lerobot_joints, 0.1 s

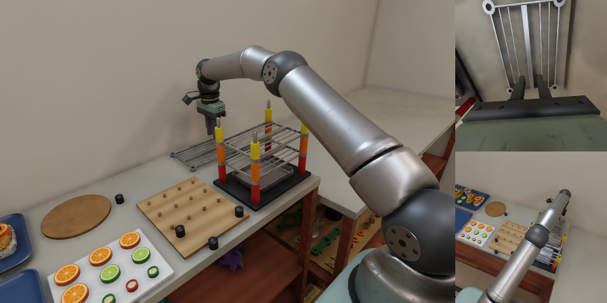R joints 16 60 14 44 -13 77 -95, 733 -136 69, 0 0 -100, 100 -2 0, 24. Torso joints 485. Base. Camera 0 391 471, 69 -55 -47, -65 -76 -5
{"j1.pos": 16.4, "j2.pos": 59.8, "j3.pos": 14.4, "j4.pos": 43.8, "j5.pos": -12.6, "j6.pos": 77.3, "j7.pos": -94.9, "grip.pos": 22, "t1.pos": 485.3, "forward.pos": 0.0, "left.pos": 0.0, "turn_left.pos": 0.0}

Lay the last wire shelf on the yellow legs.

{"j1.pos": 16.5, "j2.pos": 59.9, "j3.pos": 14.4, "j4.pos": 44.7, "j5.pos": -12.6, "j6.pos": 76.4, "j7.pos": -94.9, "grip.pos": 22, "t1.pos": 485.2, "forward.pos": 0.0, "left.pos": -0.1, "turn_left.pos": 0.0}
